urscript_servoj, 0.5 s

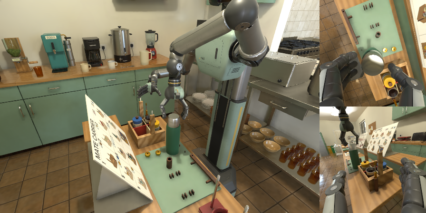R joints -21 36 13 111 -53 28 115, 449 -198 188, 50 87 -3, 87 -50 -1, 126, tips 0 -75 145, 23 74 147, 0 74 147, -23 74 147. L joints 125 26 -128 119 -68 12 -30, 479 193 241, 9 19 -98, 91 -41 0, 73, tips 0 47 145, 23 -45 146, 0 -44 147, -23 -45 146. Torso joints 773. Base. Camera 851 810 682, -38 -79 -48, -90 43 0
servoj([-0.3604, 0.6214, 0.2250, 1.9396, -0.9272, 0.4825, 2.0080]) # right
rq_move(0) # right
set_thumb([0.000, -0.075, 0.145]) # right
set_index([0.023, 0.074, 0.147]) # right
set_middle([0.000, 0.074, 0.147]) # right
set_ring([-0.023, 0.074, 0.147]) # right
servoj([2.1860, 0.4471, -2.2390, 2.0733, -1.1844, 0.2073, -0.5176]) # left
rq_move(107) # left
set_thumb([0.000, 0.047, 0.145]) # left
set_index([0.023, -0.045, 0.146]) # left
set_middle([0.000, -0.044, 0.147]) # left
set_ring([-0.023, -0.045, 0.146]) # left
set_torso([0.773])
set_base([0.000, 0.000, 0.0000])

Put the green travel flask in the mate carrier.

servoj([-0.3608, 0.6215, 0.2259, 1.9409, -0.9273, 0.4824, 2.0090]) # right
servoj([2.1410, 0.4361, -2.2585, 2.0643, -1.1600, 0.1592, -0.5093]) # left
rq_move(105) # left
set_middle([0.000, -0.045, 0.147]) # left
